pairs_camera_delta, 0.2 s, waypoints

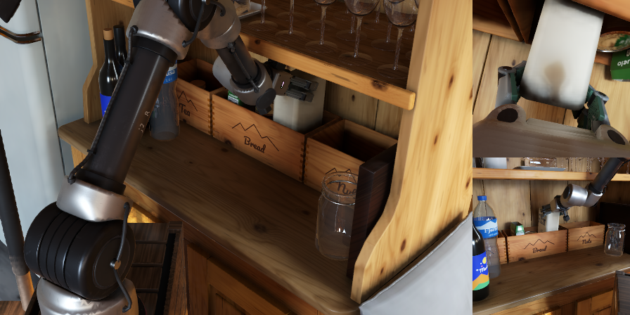R 151 -181 1552, 62 3 78, -71 -41 58, 80. Camera 868, 0 -86 -51

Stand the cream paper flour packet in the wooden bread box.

position x=+1 y=+8 z=+11 rotation rx=+0.2 ry=-0.1 rz=-0.2 grip=-14
